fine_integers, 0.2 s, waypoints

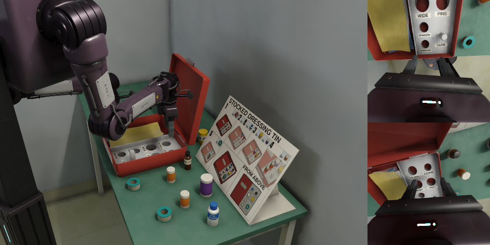R 474 -125 148, -1 0 -100, -55 -83 1, 60. L 313 13 155, 3 -2 -100, -56 -83 0, 56. Base. Camera -375 -934 868, 65 56 -51, 65 -76 0
47419,-12480,14777,30034,-9070,-91,6022,31278,1322,15459,29961,-9139,561,5634,0,0,0

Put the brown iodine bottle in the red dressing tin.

47191,-14752,14711,30023,-9219,-45,5022,32055,4120,16312,29807,-8808,1794,3001,19,41,1
